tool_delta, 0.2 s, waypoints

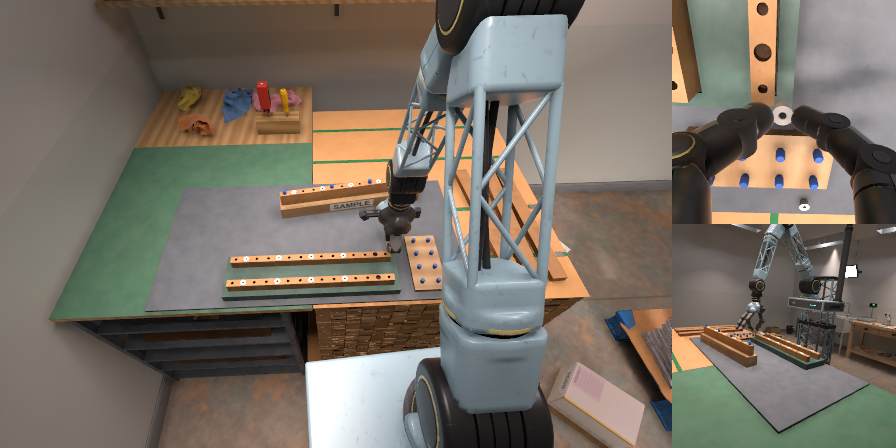R 165 828 562, 0 100 1, -4 -1 100, 13, tips 0 -20 176, 30 110 167, 0 16 178, -30 111 167. Camera 939, 0 80 60, 100 0 0

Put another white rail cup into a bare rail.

R535483508501500500487t500504498m500494497r500500500
